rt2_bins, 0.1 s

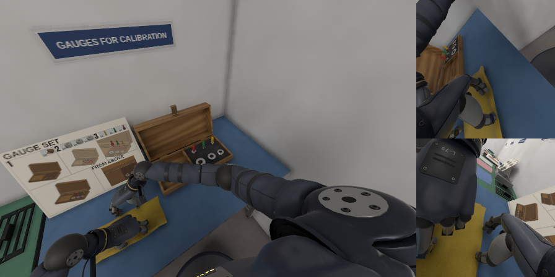R 458 171 18, -8 10 -99, 9 99 9, 51, tips 14 14 125, 24 80 126, 6 79 125, -10 40 66, -21 39 59. L 343 160 19, 10 12 -99, -25 96 9, 49, tips 15 -14 124, 23 -78 125, 6 -79 126, -10 -40 66, -21 -39 60. Base. Camera 121 -37 645, 64 -32 -70, -45 -89 0

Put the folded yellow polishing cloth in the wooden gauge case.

0 128 128 128 128 128 128 122 128 128 128 128 128 128 128 128 128 128 128 128 128 128 128 128 128 128 128 128 128 123 128 128 128 128 128 128 128 128 128 128 128 128 128 128 128 128 128 128
